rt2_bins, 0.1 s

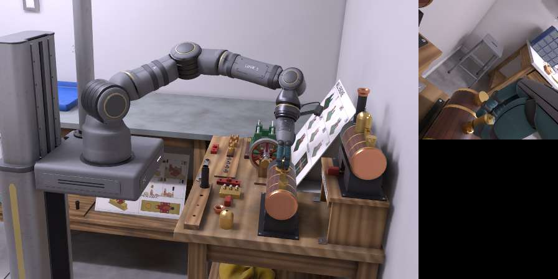R 542 -32 167, 1 0 -100, -17 -99 0, 5, tips 11 29 104, 20 47 105, 4 46 105. Base. Camera 505 -1173 636, -13 93 -34, 99 15 4

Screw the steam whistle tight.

0 128 128 128 128 128 89 255 128 128 128 128 128 128 128 128 128 128 128 128
